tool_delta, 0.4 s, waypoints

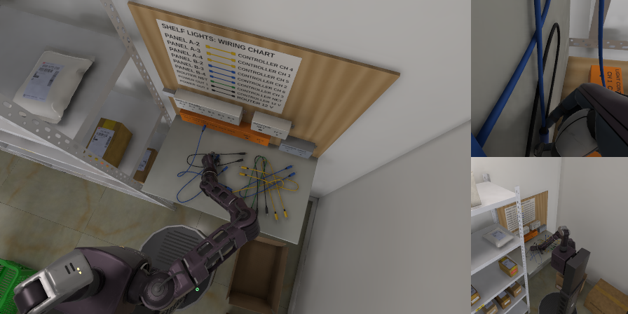R -85 1118 382, 51 64 57, -71 -7 70, 11, tips 10 22 105, 13 55 106, 5 36 63, -8 34 56, -18 33 50. Base. Camera 1977, 1 94 33, 100 -1 0

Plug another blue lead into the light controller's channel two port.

R501499502500500500489t503510500i501489500m500500500r500500500l500500500 B500500500
